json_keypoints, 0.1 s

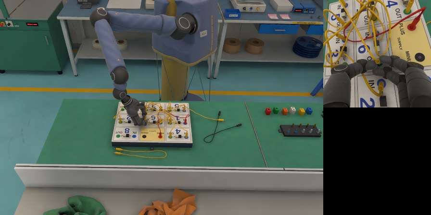R 342 -832 62, 29 39 -88, 56 -81 -17, 0, tips 0 -11 160, 15 14 163, -15 -1 157. Base. Camera 1167 -1550 1194, -50 53 -68, 71 70 2
{"arm": {"points": [307.0, -878.2, 166.7, 336.1, -823.8, 63.3, 347.3, -840.0, 59.8], "thumb": [0.0, -11.4, 159.8], "index": [15.2, 13.8, 162.8], "middle": [-15.2, -0.8, 156.6]}, "base": [0.0, 0.0, 0.000]}

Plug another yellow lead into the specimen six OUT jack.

{"arm": {"points": [307.6, -877.3, 158.3, 335.8, -823.4, 54.4, 347.0, -839.6, 50.9], "thumb": [0.0, 11.1, 143.4], "index": [15.2, -9.9, 149.0], "middle": [-15.2, -8.8, 150.8]}}
